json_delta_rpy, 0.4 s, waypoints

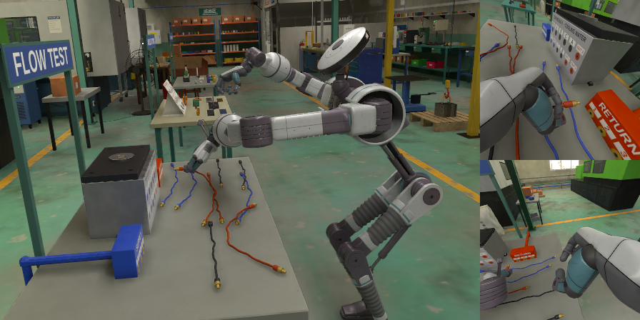R 635 -384 352, 25 50 -83, 89 -46 -1, 10, tips 24 37 133, 26 79 135, 8 54 93. L 850 -65 67, 65 -16 -74, -12 -99 11, 0, tips 25 -47 133, 28 -65 136, 9 -56 78. Base. Camera 756 1872 667, -7 -96 -28, -99 9 -5

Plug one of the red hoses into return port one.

{"right": {"position": {"x": 0.0, "y": 0.2, "z": -0.1}, "rotation": {"roll": 0.1, "pitch": -0.1, "yaw": 0.0}, "thumb": {"thumb_x": 0.0, "thumb_y": -0.6, "thumb_z": 0.1}, "index": {"index_x": -0.2, "index_y": -0.3, "index_z": 0.6}, "middle": {"middle_x": 0.0, "middle_y": 0.1, "middle_z": 0.4}}, "left": {"position": {"x": 35.4, "y": -19.7, "z": -40.6}, "rotation": {"roll": -0.7, "pitch": -0.6, "yaw": 8.5}, "thumb": {"thumb_x": 1.2, "thumb_y": -15.4, "thumb_z": -8.0}, "index": {"index_x": 3.3, "index_y": 15.4, "index_z": -10.1}, "middle": {"middle_x": 0.0, "middle_y": 0.5, "middle_z": 0.4}}}
